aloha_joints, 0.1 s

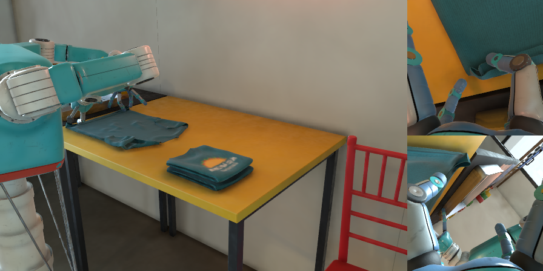R joints 100 8 -95 96 25 -16 74, 309 261 101, 1 87 -48, 0 48 87, 96, tips 0 -55 124, 96 0 108, 0 54 124, -96 0 108. L joints 70 63 -71 73 -88 72 -122, 575 381 25, 12 -10 -99, -83 -56 -4, 42, tips 0 28 123, 93 0 112, 0 -27 123, -91 0 113. Torso joints 374. Base. Camera -159 -1191 534, 55 75 -36, 81 -59 -1
[1.228, 1.092, -1.231, 1.271, -1.528, 1.263, -2.131, 0.33, 0.000, 0.028, 0.123, 0.093, 0.000, 0.112, 0.000, -0.027, 0.123, -0.091, 0.000, 0.113, 1.740, 0.142, -1.663, 1.673, 0.431, -0.282, 1.291, 0.76, 0.000, -0.055, 0.124, 0.096, 0.000, 0.108, 0.000, 0.054, 0.124, -0.096, 0.000, 0.108, 0.374, 0.000, 0.000, 0.000]

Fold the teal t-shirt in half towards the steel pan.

[1.227, 1.093, -1.231, 1.269, -1.527, 1.263, -2.133, 0.40, 0.000, 0.032, 0.124, 0.096, 0.000, 0.109, 0.000, -0.032, 0.123, -0.096, 0.000, 0.109, 1.848, 0.200, -1.736, 1.691, 0.486, -0.171, 1.272, 0.80, 0.000, -0.057, 0.123, 0.096, 0.000, 0.108, 0.000, 0.057, 0.123, -0.096, 0.000, 0.108, 0.374, 0.000, 0.000, 0.000]
